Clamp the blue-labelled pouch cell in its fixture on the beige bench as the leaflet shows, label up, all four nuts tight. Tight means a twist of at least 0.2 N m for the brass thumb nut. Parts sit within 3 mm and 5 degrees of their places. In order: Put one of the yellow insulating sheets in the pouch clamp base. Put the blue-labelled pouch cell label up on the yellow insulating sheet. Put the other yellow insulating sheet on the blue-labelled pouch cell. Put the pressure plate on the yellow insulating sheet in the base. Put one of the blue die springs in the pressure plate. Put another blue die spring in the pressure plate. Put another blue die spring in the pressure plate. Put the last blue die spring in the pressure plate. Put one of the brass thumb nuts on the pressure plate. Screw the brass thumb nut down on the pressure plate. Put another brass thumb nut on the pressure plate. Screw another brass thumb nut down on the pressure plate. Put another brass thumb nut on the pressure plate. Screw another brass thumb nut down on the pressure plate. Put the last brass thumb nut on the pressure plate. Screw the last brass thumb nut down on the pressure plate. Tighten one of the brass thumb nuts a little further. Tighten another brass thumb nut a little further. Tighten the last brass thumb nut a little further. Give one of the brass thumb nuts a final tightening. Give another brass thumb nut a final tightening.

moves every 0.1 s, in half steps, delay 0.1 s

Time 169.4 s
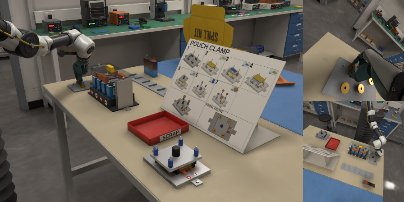C523 R412621600500600500454500589009t515531624i515567625m506544572r490540564l479539558e384555515

R498464498t500504499i500496499m500500497r500500497l501501498
R505436494498504500500i500496499m500500497l500501498
R521410482498510500500m500500497r500501498
R537400467500518500500t501504499m500500499
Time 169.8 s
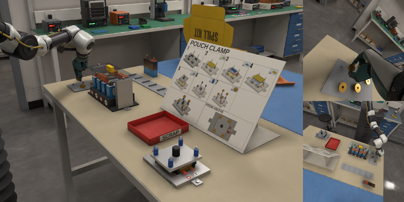C523 R413612599500600500456500590010t515531624i515568625m506544568r490540561l479540555e383558513

R554404449498528500500
R565414439498534500500t501506499i501494499
R571422434498534500500i501493498m500500499r500501499l500501499
R575432430498536502500t500507498m500500498r500501498
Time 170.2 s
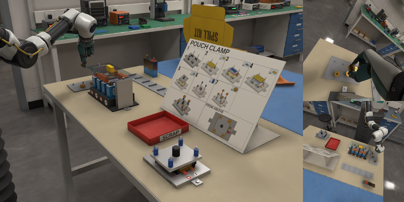C523 R426593588500600500476500597009t515531624i515568625m506544568r490541560l479540554e387564505

R580446423498538502500t500508498i501492498m500500497l500501498
R584462417498540500500r500501498l500501498
R581476411498540500500t501507498i501494499m500501498r500501498
R581486409500538498500t501504499i501496499
